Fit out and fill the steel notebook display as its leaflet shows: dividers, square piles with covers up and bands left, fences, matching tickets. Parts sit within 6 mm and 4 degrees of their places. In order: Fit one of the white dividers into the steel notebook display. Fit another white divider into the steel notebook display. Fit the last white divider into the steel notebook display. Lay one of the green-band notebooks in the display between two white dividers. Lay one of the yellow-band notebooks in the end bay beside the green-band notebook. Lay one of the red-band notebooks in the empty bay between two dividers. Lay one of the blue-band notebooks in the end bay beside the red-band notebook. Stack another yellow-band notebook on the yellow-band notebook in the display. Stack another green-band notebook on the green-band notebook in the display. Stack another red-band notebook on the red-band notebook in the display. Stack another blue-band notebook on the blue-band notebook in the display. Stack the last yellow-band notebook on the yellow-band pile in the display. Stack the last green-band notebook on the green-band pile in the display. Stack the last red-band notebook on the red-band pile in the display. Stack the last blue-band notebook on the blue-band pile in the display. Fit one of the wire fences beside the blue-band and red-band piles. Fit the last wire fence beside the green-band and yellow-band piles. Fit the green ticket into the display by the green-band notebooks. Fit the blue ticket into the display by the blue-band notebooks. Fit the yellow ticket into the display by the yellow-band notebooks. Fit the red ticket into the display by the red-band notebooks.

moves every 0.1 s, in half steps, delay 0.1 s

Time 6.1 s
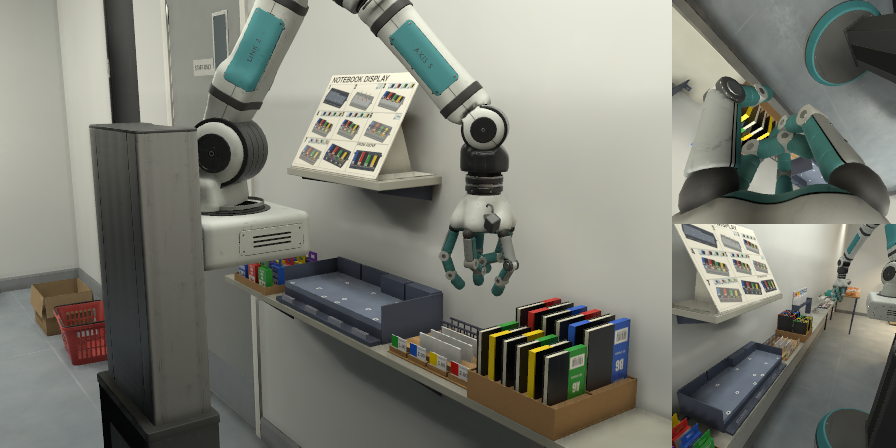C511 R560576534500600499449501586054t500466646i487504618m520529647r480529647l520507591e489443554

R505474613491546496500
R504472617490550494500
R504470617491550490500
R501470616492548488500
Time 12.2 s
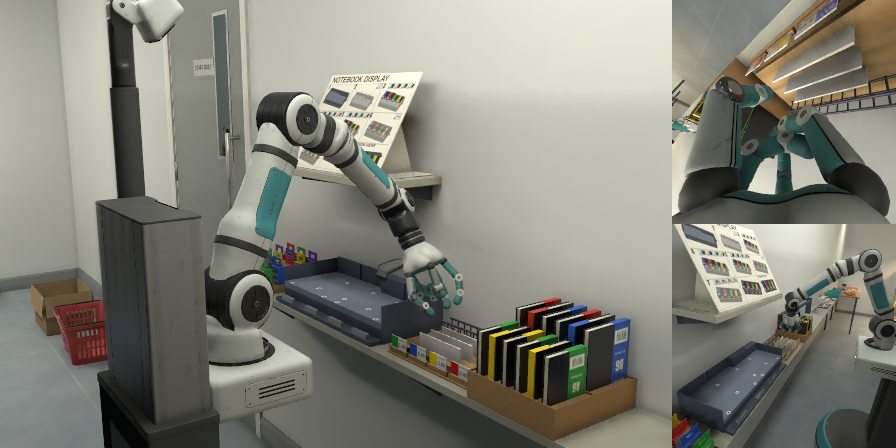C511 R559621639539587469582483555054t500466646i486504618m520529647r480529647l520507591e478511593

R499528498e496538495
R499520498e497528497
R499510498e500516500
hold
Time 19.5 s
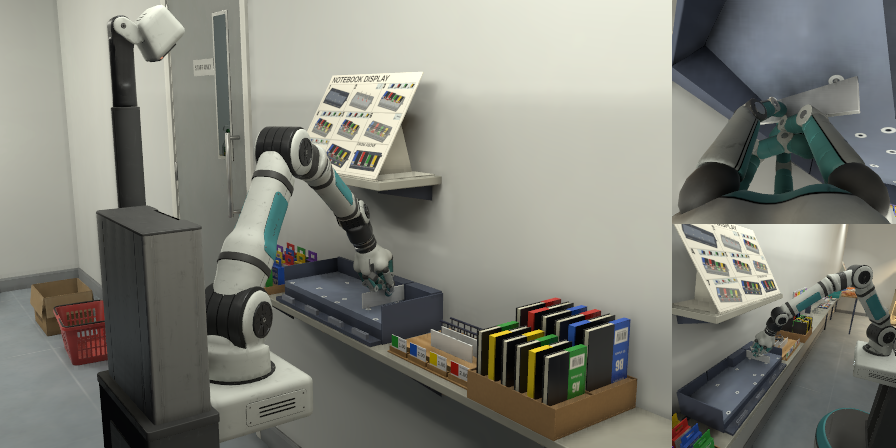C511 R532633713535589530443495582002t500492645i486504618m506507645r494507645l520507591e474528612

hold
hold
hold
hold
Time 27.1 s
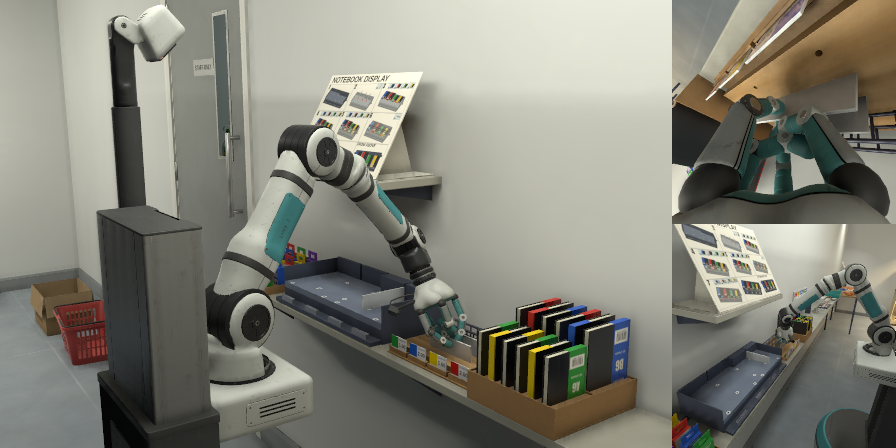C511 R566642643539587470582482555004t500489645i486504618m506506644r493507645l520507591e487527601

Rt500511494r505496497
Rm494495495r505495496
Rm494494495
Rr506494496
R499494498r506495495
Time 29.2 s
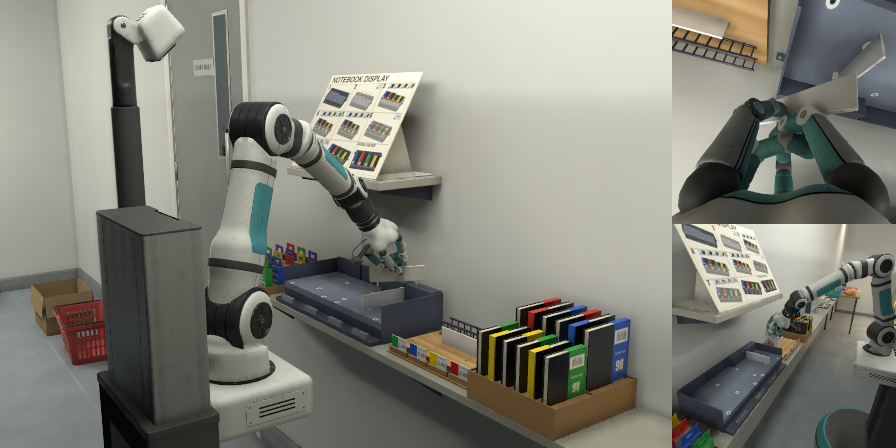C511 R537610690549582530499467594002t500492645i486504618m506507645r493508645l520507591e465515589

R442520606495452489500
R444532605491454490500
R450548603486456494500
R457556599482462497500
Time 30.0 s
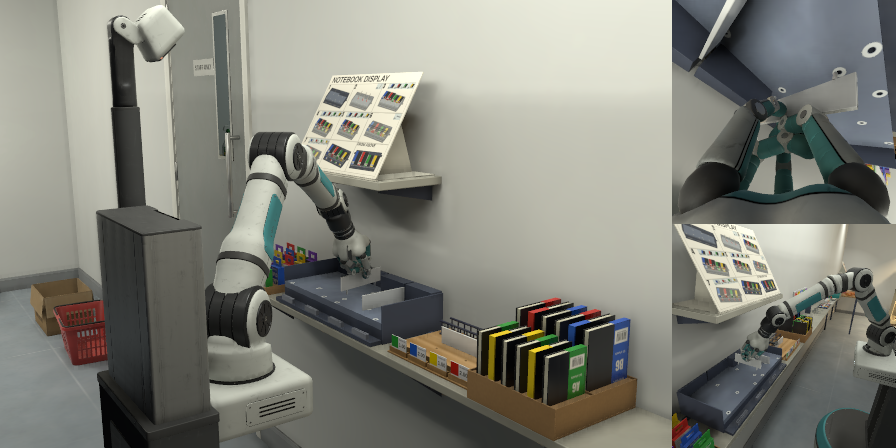C511 R516626735531586539441485579002t500492645i486504618m506507645r493508645l520507591e469533619

hold
hold
R499502502493512498500
R497508505484520496500
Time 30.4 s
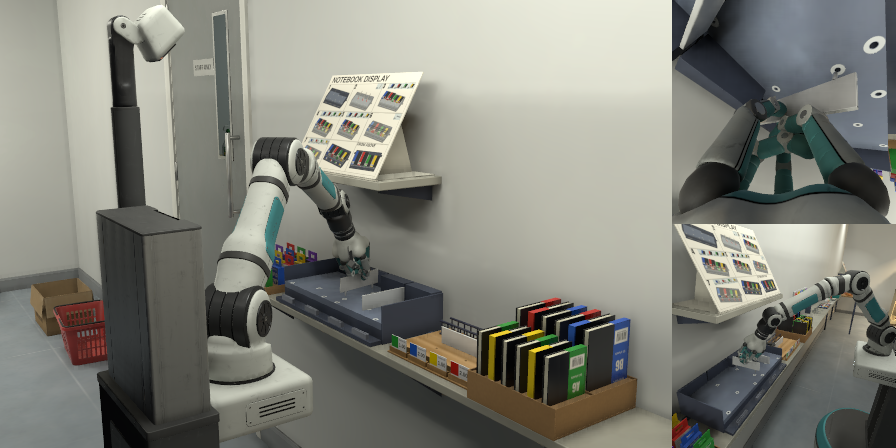C511 R516627736529587539439486578002t500492645i486504618m506507645r493508645l520507591e470534621

R497514503489516497500
R498516499
R499516496
R499518498
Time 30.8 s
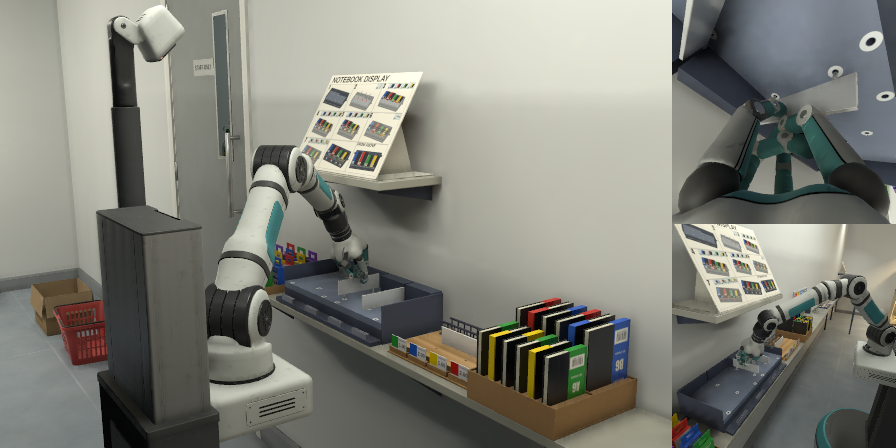C511 R516630737535589529447493585002t500492645i486504618m506507645r493508645l520507591e469539626

R499512498
hold
hold
hold
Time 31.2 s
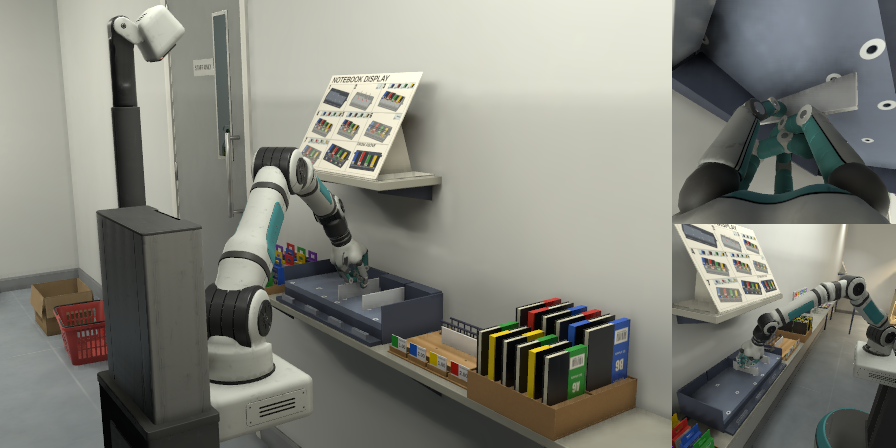C511 R516633737535589529447493585002t500492645i486504618m506507645r493508645l520507591e469539627

hold
Rt500494502m502503500r498505502
hold
Rt500494502m502503500r497505502
Rt500494501m502503500
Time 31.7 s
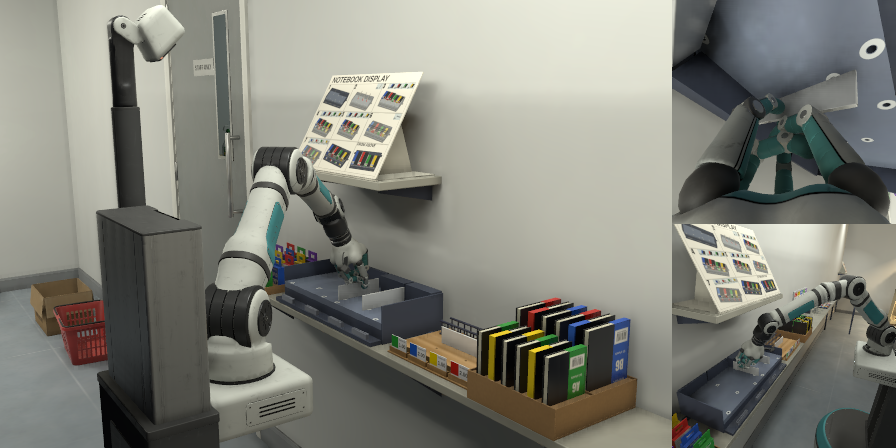C511 R516633737535589529447493585010t500487646i486504618m507509645r492511646l520507591e469539627

Rt500494501m502504501
Rt500494501m502504502
Rt500494501m501502502
Rt500494501
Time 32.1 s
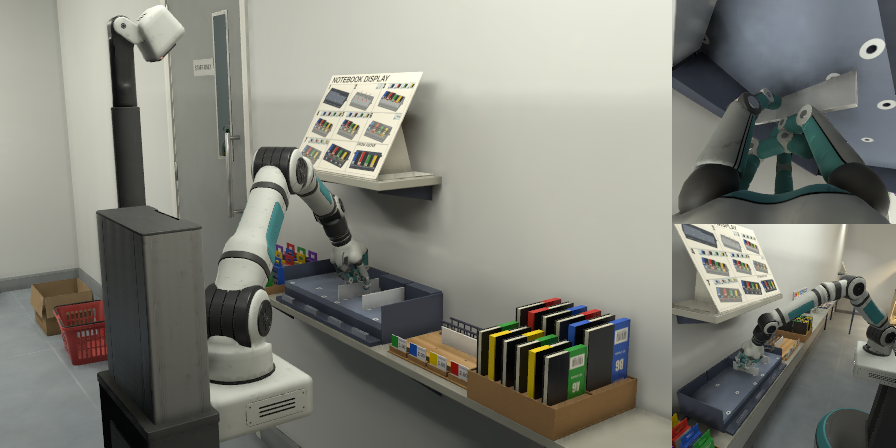C511 R516633737535589529447493585019t500480648i486504618m509513646r490513647l520507591e469539627

Rt500494501
Rt500494501
Rt500494501
Rt500496500
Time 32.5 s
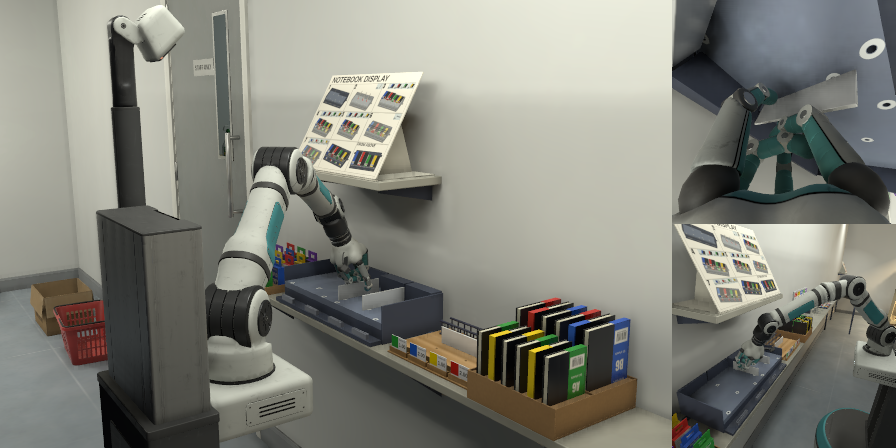C511 R516633737535589529447493585024t500473649i486504618m510513647r490513647l520507591e469539627

R498494494t500501499
R486478487t500503498
R473460478499502498500t500504498
R476454467503510497500t500504497
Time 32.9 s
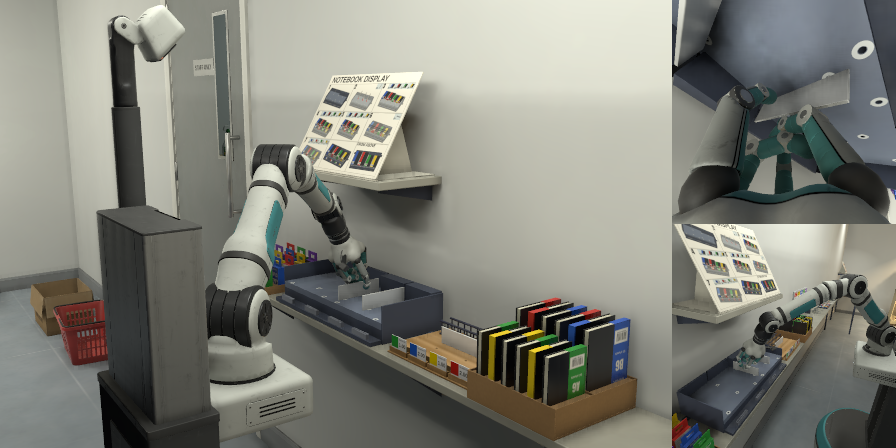C511 R514630735535589529447493585024t500473648i486504618m509513647r490513647l520507591e469538625

R494458456508522498500t500503498
R521466436510534497500t500501500
R547472416509542495500
R563476405507544496500t500501500
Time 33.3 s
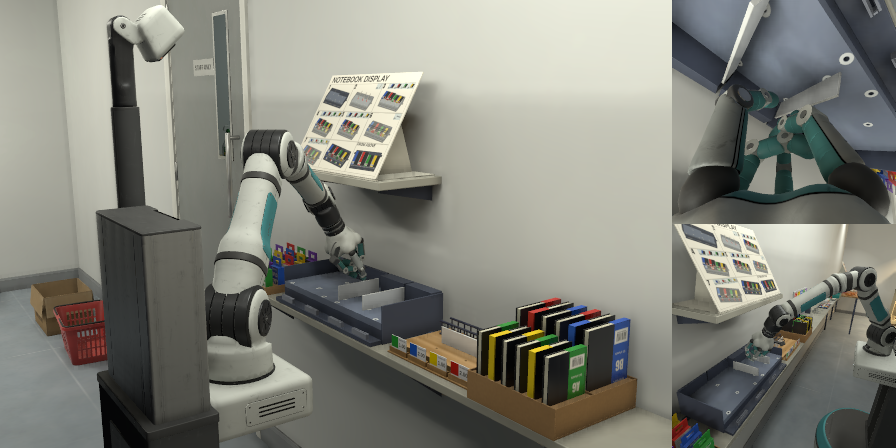C511 R514623726541587528461489591022t500476646i486504618m509513647r490513647l520507591e465530617

R569478399507544494500t500502499
R571482399506544492500t500502498
R569486399506544492500t500502498
R571494397507542494500
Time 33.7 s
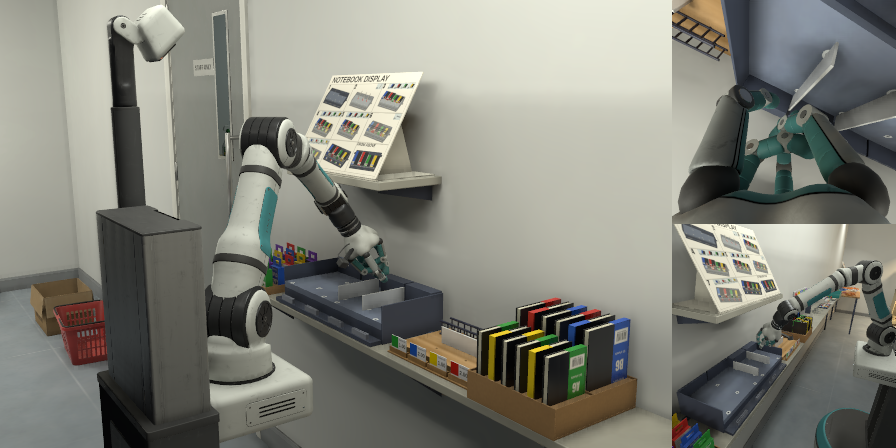C511 R531618702554583516496484599021t500478645i486504618m509513647r490513647l520507591e467523606

R571502397509540493500
R569512398507542494500
R567522400505544496500
R571530405504546499500
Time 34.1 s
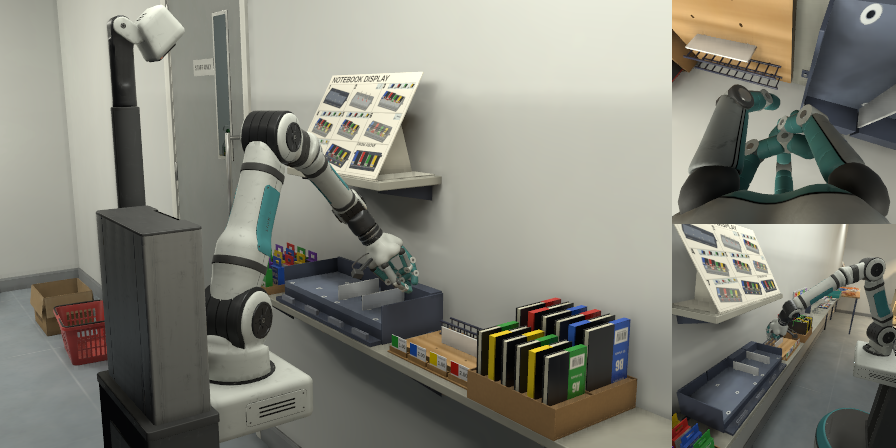C511 R546620679560580502527478594020t500479644i486504618m509513647r490513647l520507591e469520598

R574534409503550503500
R578534409502556508500
R581530413501560512500
R574522425502556514500
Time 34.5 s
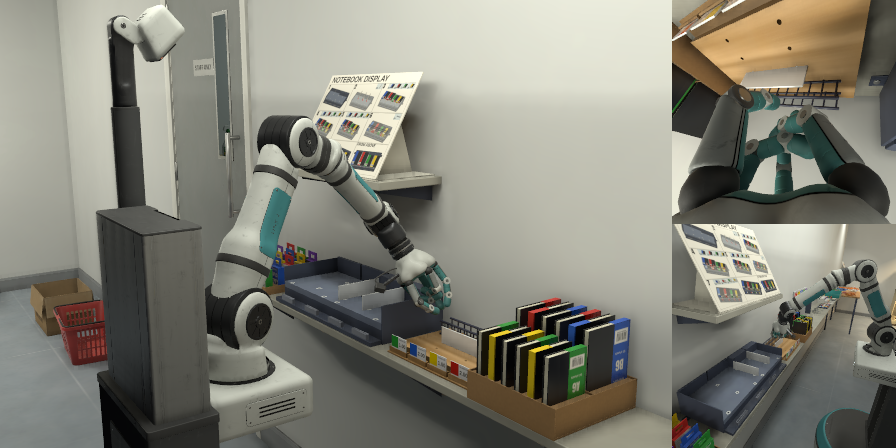C511 R563627659553583481562478575020t500479644i486504618m509513647r490513647l520507591e477522599

R560512440502546514500
R533504464502526508500
R511500487501508502500
hold
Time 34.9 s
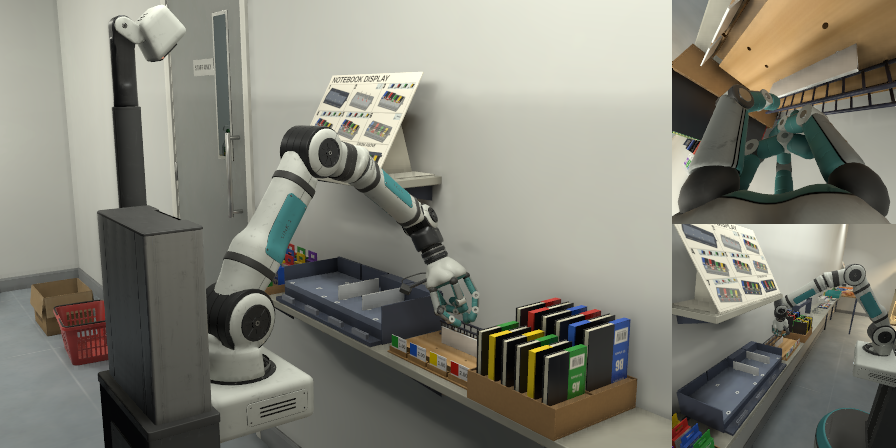C511 R573631648539587470582483555020t500479644i486504618m509513647r490513647l520507591e487527601

hold
R499516498t500501499
R499532498
R499534498t500501499
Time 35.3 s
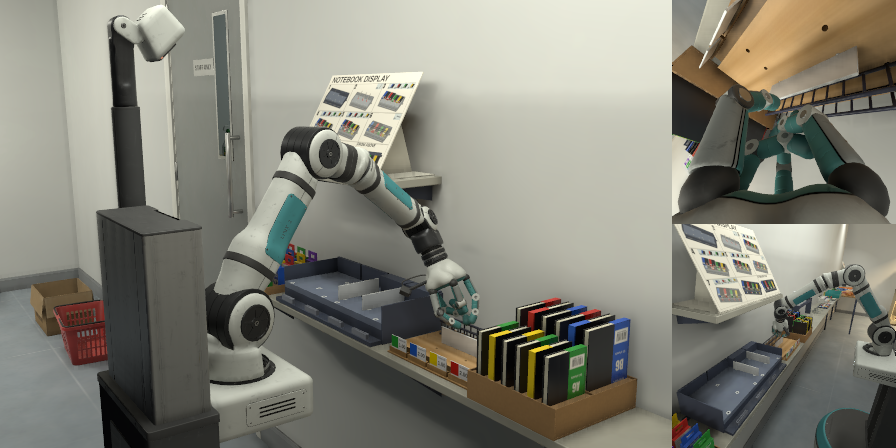C511 R573633648539587469582483555020t500479644i486504618m509513647r490513647l520507591e488528602

R499524498
R499520496
R499520496
R499520498
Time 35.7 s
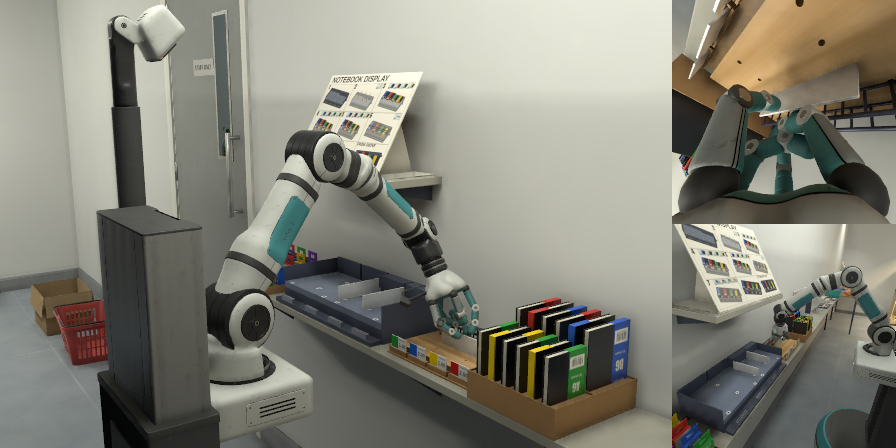C511 R573638648539587469582483555019t500480643i486504618m509513647r490513647l520507591e490530604

R499518498
R499510498
hold
hold
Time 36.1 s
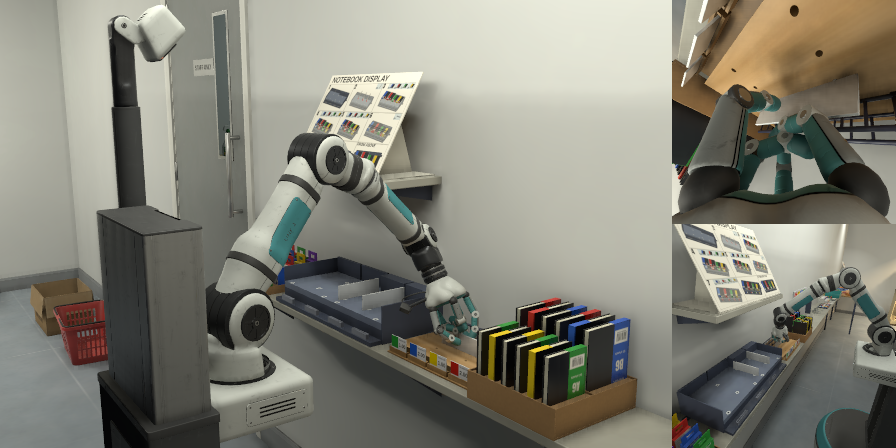C511 R573642648539587469582483555019t500480643i486504618m509513647r490513647l520507591e491531605

Rt500503503m498497500r502497500
Rm496495498r504495498
Rt500503502r504495497
Rt500505500m496494496r505494496
Rt500507499m496495497r504495497
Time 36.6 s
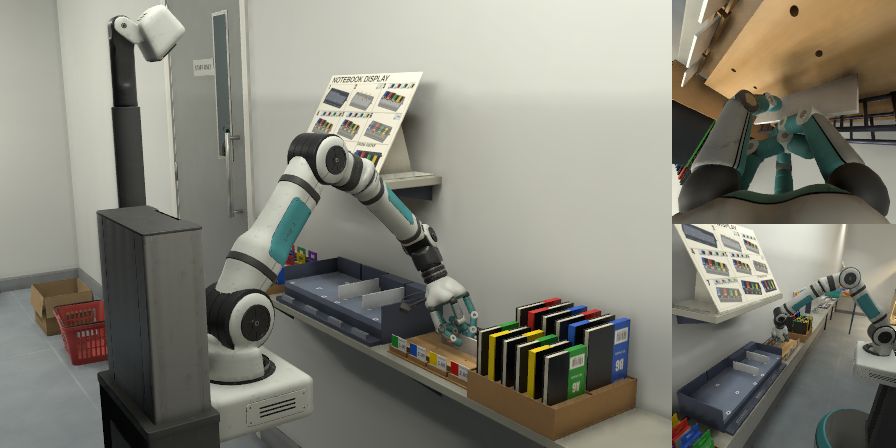C511 R573642648539587469582483555010t500483646i486504618m507509646r493509645l520507591e491531605

Rt500508498m496495497
Rt500509497m495496497r504496497
Rt500511495m495496497r505496497
Rt500511494m495496497
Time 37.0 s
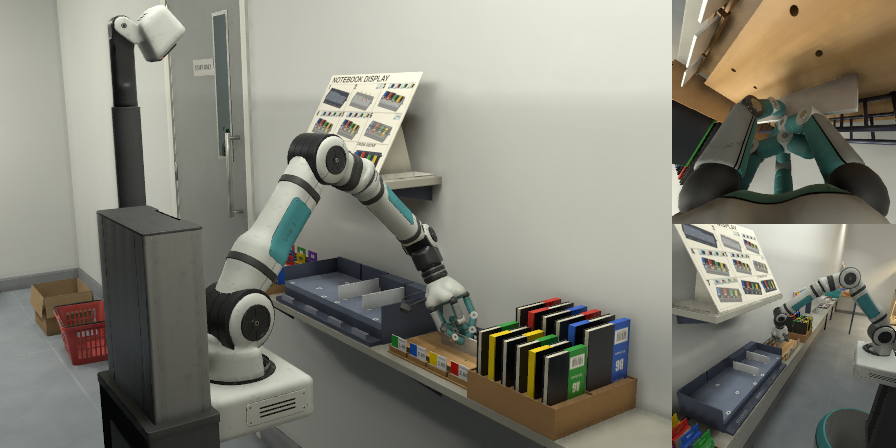C511 R573642648539587469582483555003t500490645i486504618m506506644r494507645l520507591e491531605

hold
Rm494495496r506495496
hold
R499494496
R499476496
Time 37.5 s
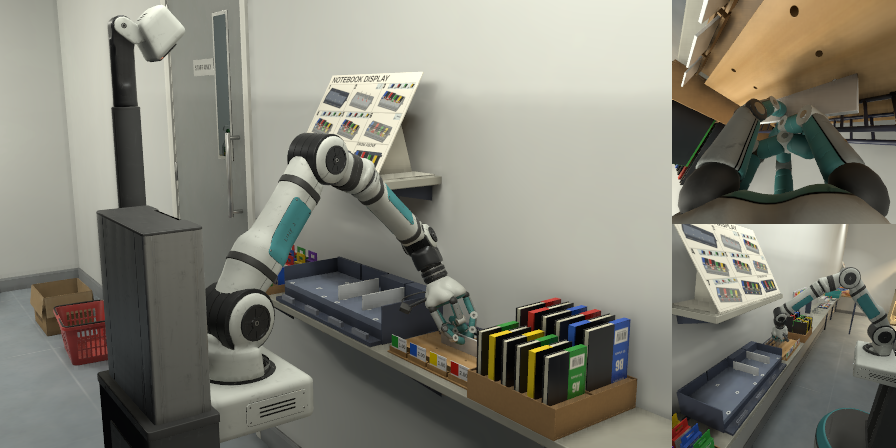C511 R573642648539587469582483555002t500491645i486504618m506507645r494507645l520507591e491531605

R499456498
R499446498
R498444499502498499500
R492438502505488496500
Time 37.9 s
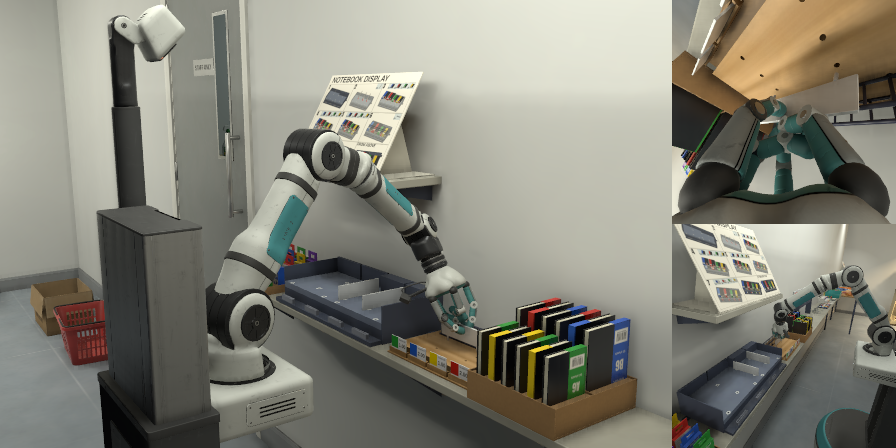C511 R573636648539587470582482555002t500491645i486504618m506507645r494507645l520507591e489529602

R480432512509476493500
R459430532514464490500
R437436551518456489500
R425448565518454489500
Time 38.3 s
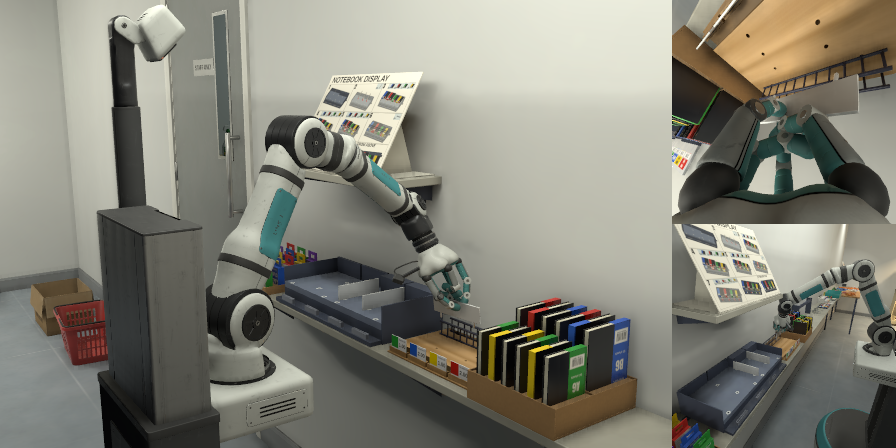C511 R569621652547586483570475567002t500492645i486504618m506507645r494507645l520507591e479521594

R420458577514454490500
R419472583508456492500
R422480586504460493500
R426486591498462494500
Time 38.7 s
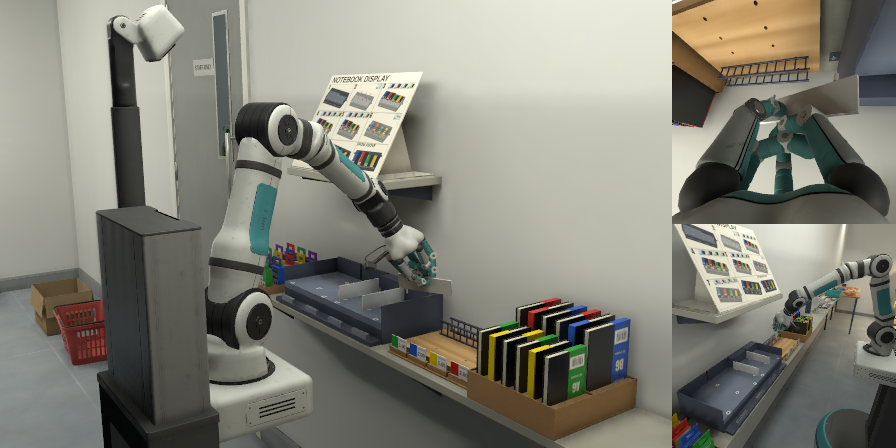C511 R552611670556583509541463583002t500492645i486504618m506507645r494507645l520507591e467515587

R429492595496462495500
R434496598495464495500
R436496599493466496500
R437498601490468494500
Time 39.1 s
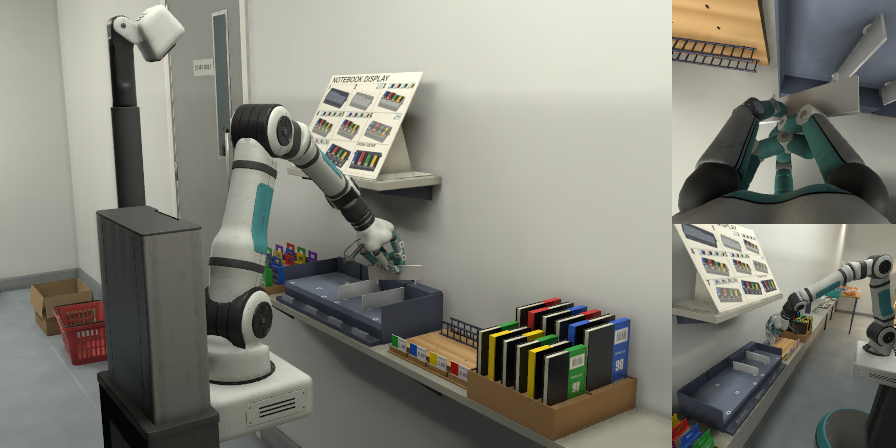C511 R536610692555580523514464592002t500492645i486504618m506507645r494507645l520507591e465517592

R437496601492468494500
R438498596492468494500
R462498558495480497500
R488498518
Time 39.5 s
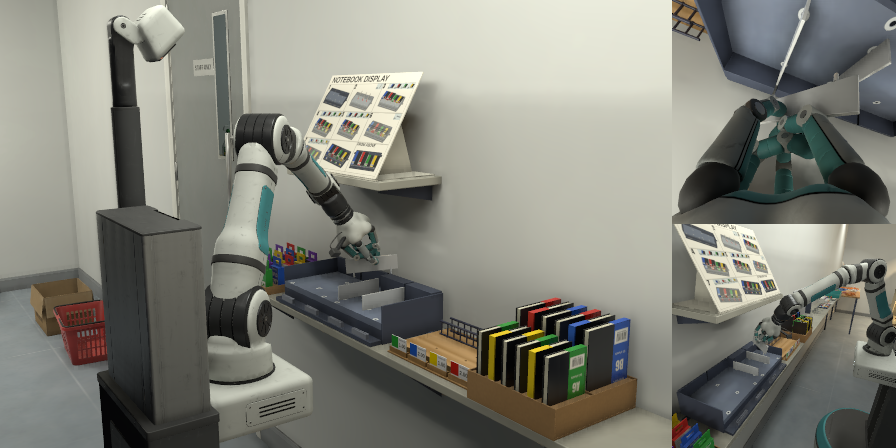C511 R522610715552580529490472595002t500491645i486504618m506507645r494507645l520507591e464522605

hold
R500496494502500499500
hold
R499498498
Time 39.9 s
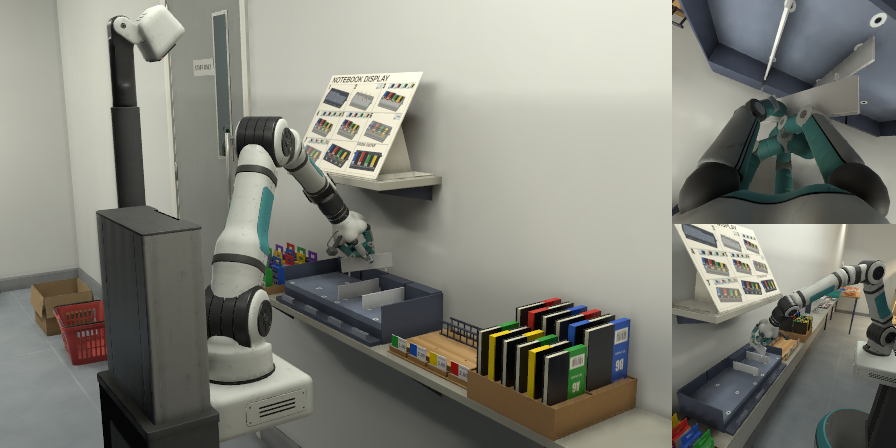C511 R521610717551580530487472595002t500491645i486504618m506507645r494507645l520507591e464523606

R499498498
R491498513499496498500
R478498533498490499500
R461504561495480497500
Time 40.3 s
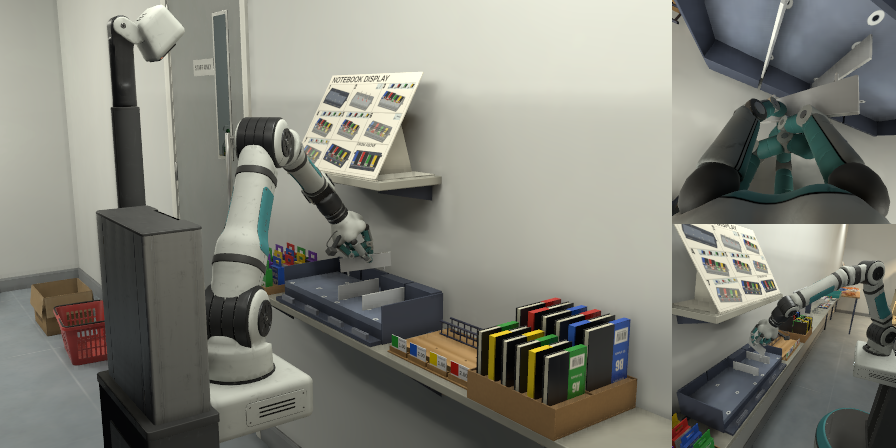C511 R520610719552580531486472595002t500492645i486504618m506507645r494507645l520507591e464523607

R449512585492472494500
R442524597488468493500
R443534599488468495500
R448544596489466499500
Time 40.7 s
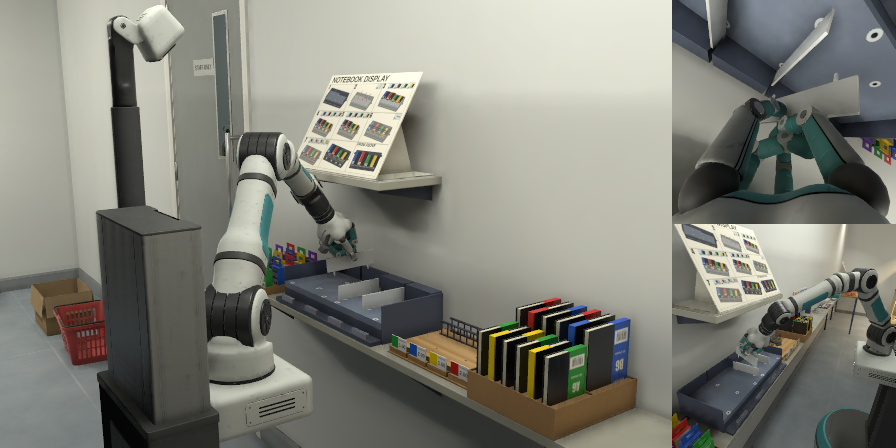C511 R508614740547581535464481591002t500492645i486504618m506507645r494508645l520507591e462531619

R456550594488466503500
R466546584490468509500
R475538574493470512500
R486520546498480509500
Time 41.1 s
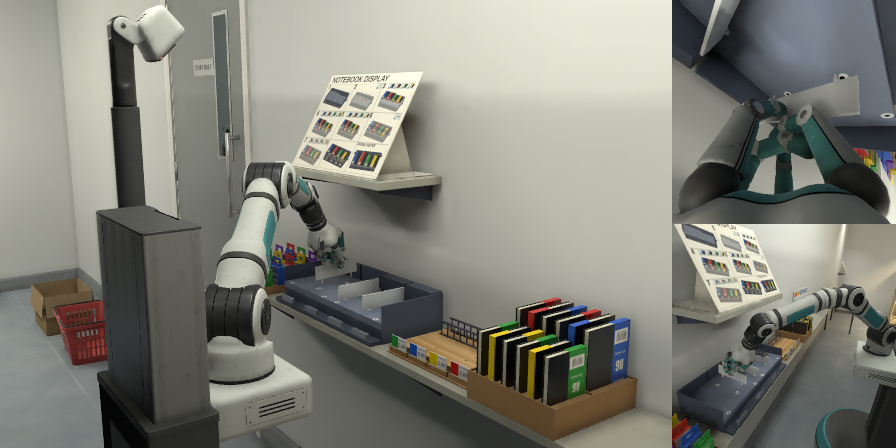C511 R499625760535586538444487582002t500492645i486504618m506507645r494507645l520507591e462549635

R494506516501492504500
hold
hold
hold
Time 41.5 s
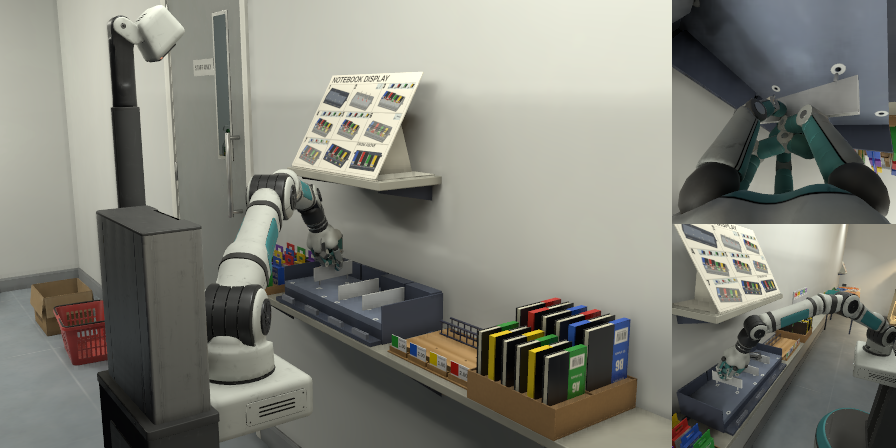C511 R497627765530587539439486578002t500491645i486504618m506507645r494507645l520507591e464556640

hold
R498504501496506499500
R497510503489512497500
R497516503
R499516498
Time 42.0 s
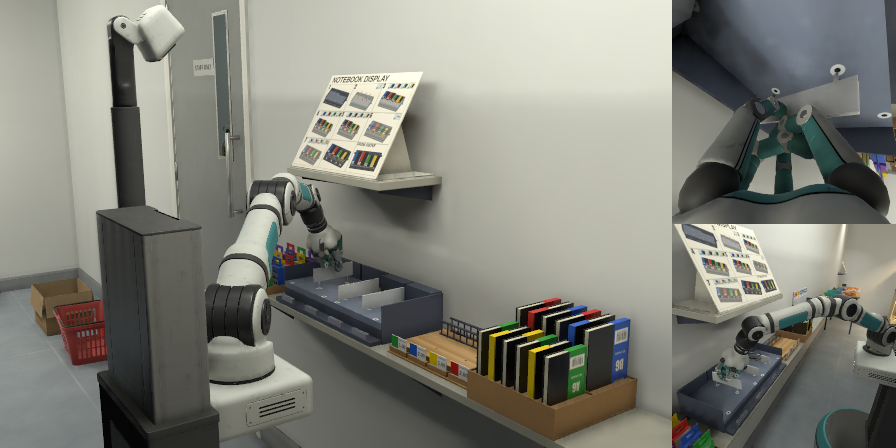C511 R497629765532588534442490581002t500492645i486504618m506507645r494507645l520507591e463561643

R501516496
R499514496
R499510496
hold
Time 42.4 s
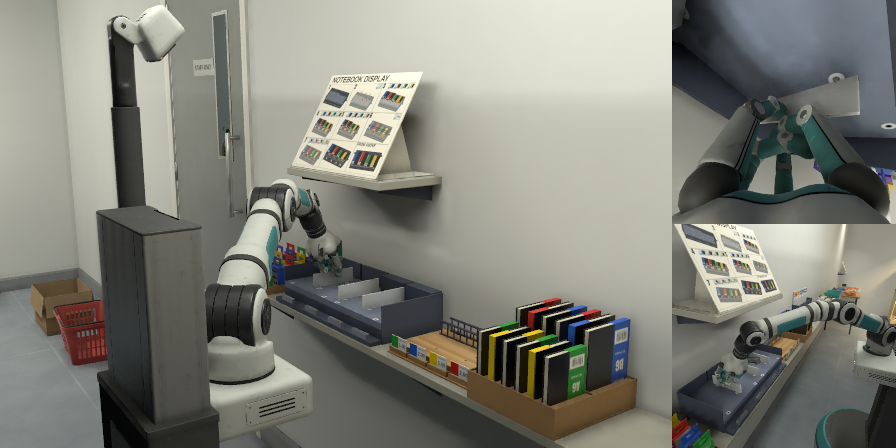C511 R497633765533588533443491582002t500492645i486504618m506507645r494508645l520507591e463563644

hold
hold
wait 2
R499496496
hold
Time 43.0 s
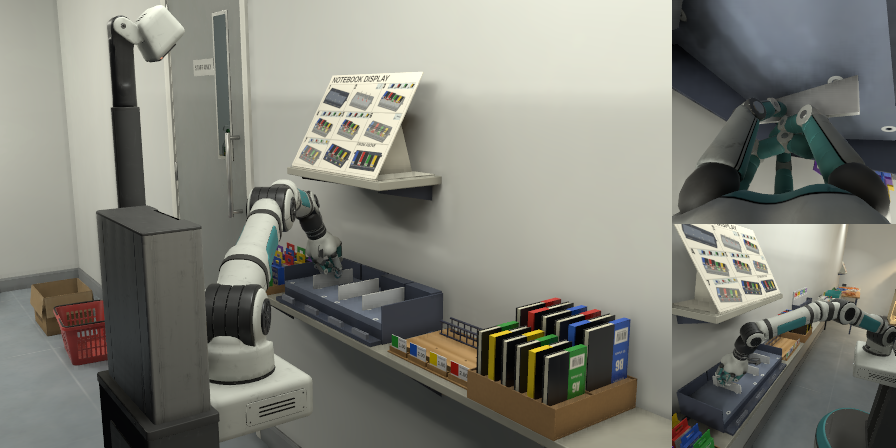C511 R497633765533588533443491582002t500492645i486504618m506507645r494508645l520507591e463563644

hold
hold
hold
Rt500494502m502503500r498503500
hold
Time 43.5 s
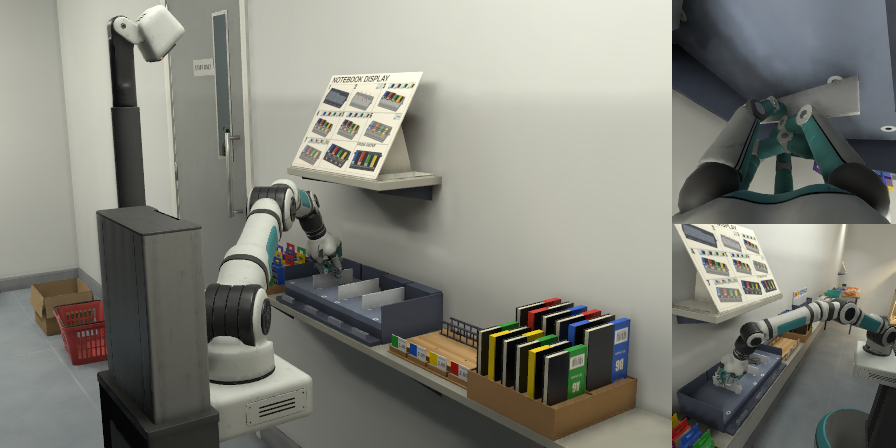C511 R497633765533588533443491582002t500492645i486504618m506507645r494507645l520507591e463563644

Rt500494502m502503500r498503500
Rt500494501m501504500r498503500
Rt500494501m502503500r498503500
Rt500494501m502503500r498503500
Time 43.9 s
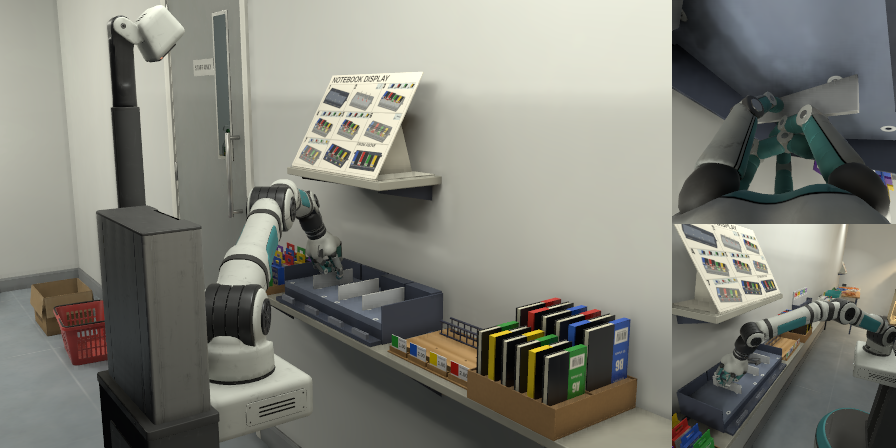C511 R497633765533588533443491582012t500485647i486504618m508510645r492510645l520507591e463563644

Rt500494501m502503500r498503500
Rt500494501m502503500r498503500
Rt500494501m502503500r498503500
Rt500494501m502503500r498504500
